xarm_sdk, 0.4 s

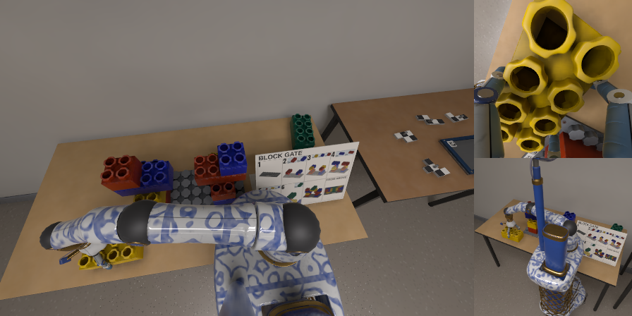R 146 627 54, 0 0 -100, 100 6 0, 120, tips 0 -81 147, 50 35 147, -52 34 148. Base. Head -8 60. Camera 6 142 859, 50 -7 -87, -14 -99 0
arm.set_servo_cartesian([145.6, 627.4, 54.0, 179.8, 0.0, 93.5])
arm.set_gripper_position(718)
arm.move_thumb(0.0, -80.6, 146.6)
arm.move_index(50.0, 34.7, 147.0)
arm.move_middle(-52.4, 34.1, 148.3)
base.move(0.0, 0.0, 0.0)
head.move(-8.1, 59.9)

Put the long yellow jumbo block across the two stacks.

arm.set_servo_cartesian([151.4, 601.3, 111.8, 180.0, -0.2, 93.2])
arm.set_gripper_position(630)
arm.move_thumb(0.0, -64.7, 151.1)
arm.move_index(39.5, 17.7, 147.0)
arm.move_middle(-44.4, 22.1, 149.3)
base.move(0.0, -0.2, 0.0)
